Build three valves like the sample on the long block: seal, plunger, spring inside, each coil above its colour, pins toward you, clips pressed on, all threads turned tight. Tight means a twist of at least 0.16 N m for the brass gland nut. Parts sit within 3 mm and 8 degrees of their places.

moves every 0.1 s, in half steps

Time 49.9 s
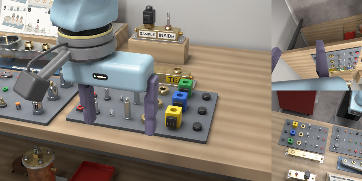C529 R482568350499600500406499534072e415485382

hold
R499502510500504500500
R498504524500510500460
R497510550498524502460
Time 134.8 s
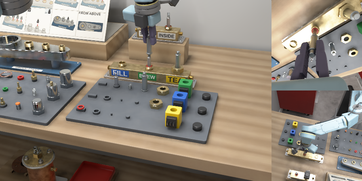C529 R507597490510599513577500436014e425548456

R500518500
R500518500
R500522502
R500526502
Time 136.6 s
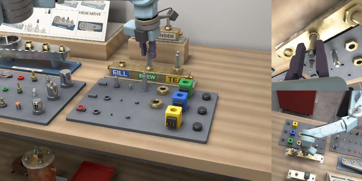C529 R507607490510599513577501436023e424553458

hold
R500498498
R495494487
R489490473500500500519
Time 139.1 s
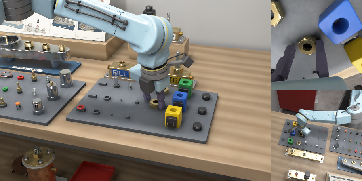C529 R510622445512599511566500425042e427551455

hold
hold
R500500500500500500481
hold
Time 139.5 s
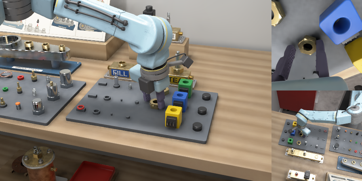C529 R510622446512599511566500425039e427551455

hold
hold
hold
hold
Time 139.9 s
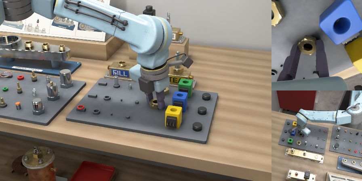C529 R510622446512599511566500425031e427551455

hold
R500500500500500500490
hold
hold
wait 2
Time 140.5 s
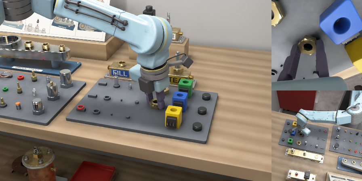C529 R510622446512599511566500425030e427551455

R500486502
R499470506
R495452526500498500500
R491442549500496500500
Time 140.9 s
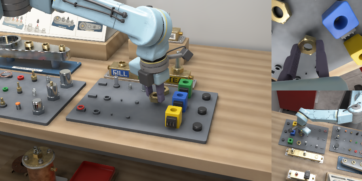C529 R510616448512599512567501426030e425547455

R487436573500492500500
R486438583500492500500
R485440589500492500500e479490512
R485444587500492500500
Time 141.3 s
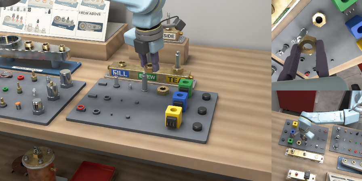C529 R507604463512599512570500429030e420543457

R483456587500492500500
R486468579502492500500
R490488559
R494504536
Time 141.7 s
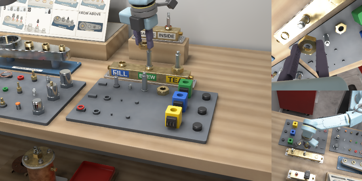C529 R504596482511599513574501433030e419543458

R496508516
hold
R500500500
hold
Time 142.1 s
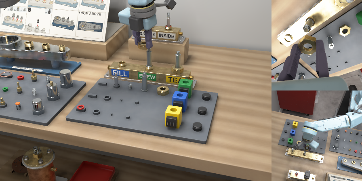C529 R504597484511599513574501433030e419544459

R502500502
R507502509
R513506515498500500500
R515510516
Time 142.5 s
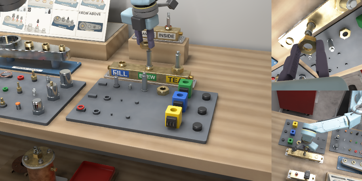C529 R506598486511599512574500433030e421546458

R513510513
R509512511
R505516507
R502520504
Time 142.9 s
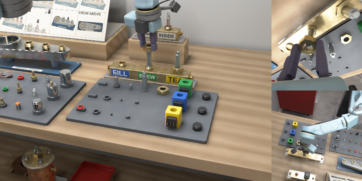C529 R507601488511599512574500433030e424549457

R502520500
R500518500
R500520500
R500526500
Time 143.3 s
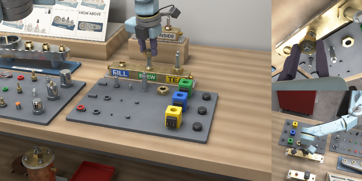C529 R508605488511599513574500433030e424551457

R500534500
R500532500
R500528500
R500520500
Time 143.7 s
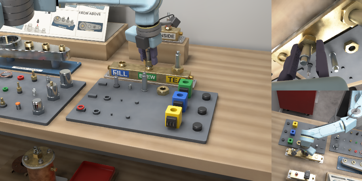C529 R508612488511599512574500433030e424555458

R500514500
R500508500
R500506500
R500504500
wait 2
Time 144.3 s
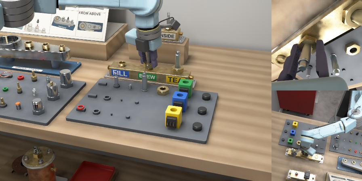C529 R508613488511599513574500433030e424556458

R498504498500520500500e491512509
R496502498500540500500
R496502498500536500500
R498502500500524500500
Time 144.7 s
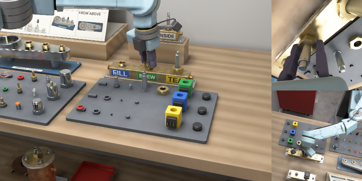C529 R507613487513599510561500421030e422557460

R496502500500524500500
R496504500502530500510
R498504500500522500507
hold
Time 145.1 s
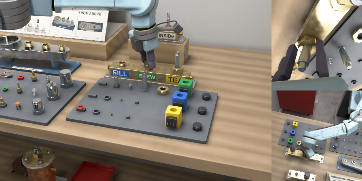C529 R507614487515599508544500410038e421559461

hold
R502500502502498500500
R520496502502488500500
R536494506502478498500
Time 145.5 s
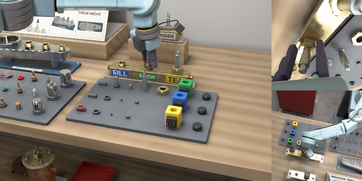C529 R508614487514599508547501412038e423559460

R523496514502476498500
R492498523502476498500
R470498503502476496500
R456498475502476498500
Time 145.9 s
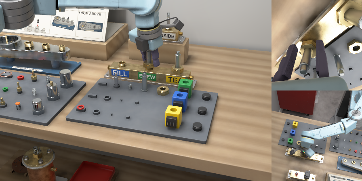C529 R509613489515598512562500422038e423557459

R469500471502476500500
R504500478502476500500e507492495
R532500501500482500500
R541500528
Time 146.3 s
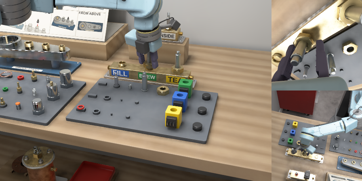C529 R509613487513598516575501434039e422555459

R526502537
R499502528
R473500505
R460498474
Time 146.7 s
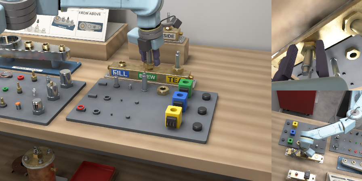C529 R509613489513598515575500433038e425557458

R466500462502500500500
R489500471
R519498494
R540500520
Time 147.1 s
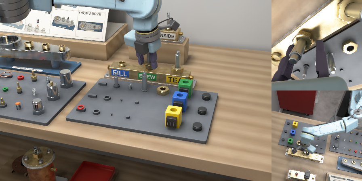C529 R508613486513598516575501434040e421553460

R532502537
R509502531
R482500514
R463498486
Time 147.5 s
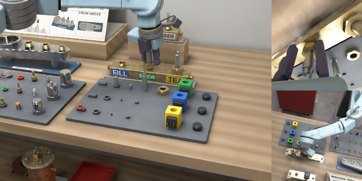C529 R510613491513598516575500434038e426557457

R464500462e449472531
R481500466
R509500487
R535500512
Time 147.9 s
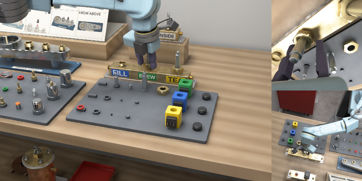C529 R507613485513598516575501434038e421554460

R539500534
R517500534
R490502521
R466500497
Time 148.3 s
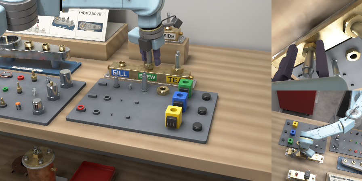C529 R510613491514598516575500434038e426557457

R461500466
R474500461
R500500478
R530500503
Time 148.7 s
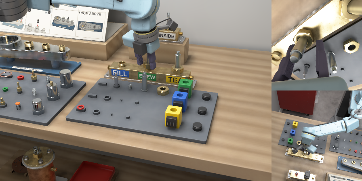C529 R507613485513598516575501433038e420553460

R541500530
R524500539
R497502526
R470500503
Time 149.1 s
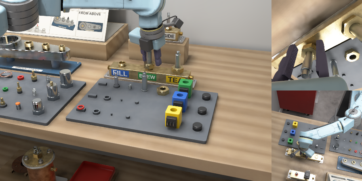C529 R510614491513598516575500434038e427557456

R459500472e442476538
R468500463e457476526
R493500473e492488503
R522500496
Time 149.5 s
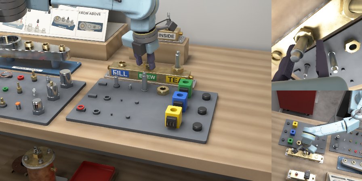C529 R507614484513598516575501434038e420553461

R540500524
R530500539
R507502529
R479500512
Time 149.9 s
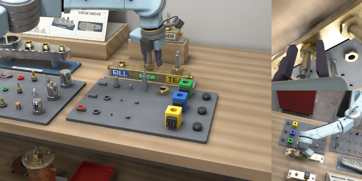C529 R510614491513598516575501433038e427558456

R462500482
R464500462
R485500466
R513498487
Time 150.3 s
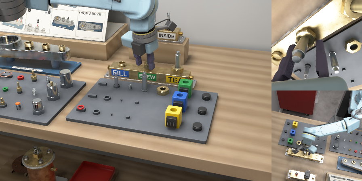C529 R506614485514598516575500434038e420553461

R537500514
R537500536
R515502536
R488502519
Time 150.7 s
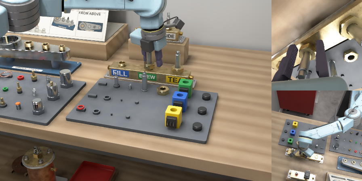C529 R511614490513598516575501433038e428558456

R465498492
R461498464e444472535
R476498463
R506500481
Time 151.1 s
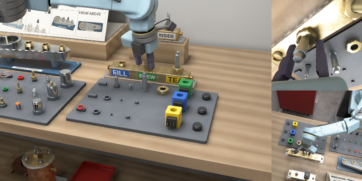C529 R505614485514598516575500433038e419554461

R534500505
R541500532
R522500536
R493502525
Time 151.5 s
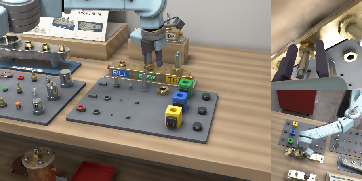C529 R511614490513598516575501433038e428558456

R470500501
R461500470
R467500469
R489500485
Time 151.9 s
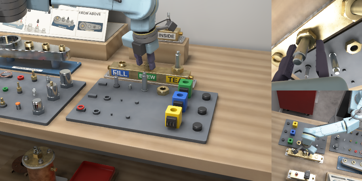C529 R506614486514598516574500433038e420553461

R504500496
hold
hold
hold
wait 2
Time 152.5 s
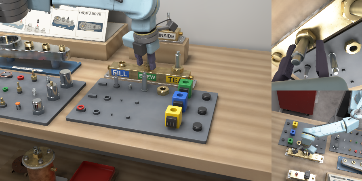C529 R506614485513598516575501433038e420553460

R502500500
hold
hold
hold
R503500492
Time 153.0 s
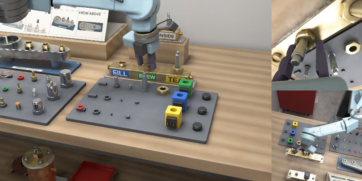C529 R507614485513598516575501434038e421553460

R509498489
R525498509
R537498534
R524500537
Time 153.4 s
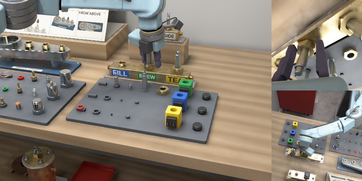C529 R510614488513598516575501434039e426556457

R496502524
R470500501
R459500472e442470536
R472498461e459478524
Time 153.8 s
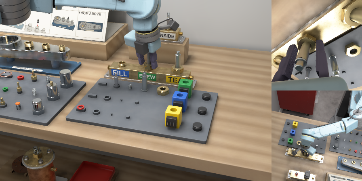C529 R506614486514598516574501433038e422554460

R497500472
R528500497
R541500528
R530500539
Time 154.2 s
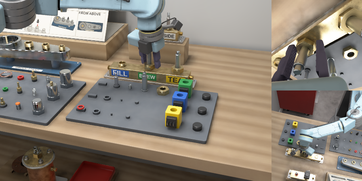C529 R511614489513598516575501434038e425556457

R503502528
R477500508
R460500480
R466500462
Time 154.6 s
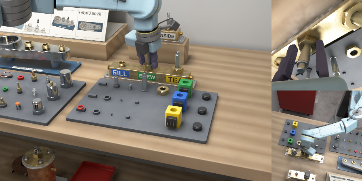C529 R508614488514598516575500433038e422555460

R489498469
R519498488
R539500516
R536502538
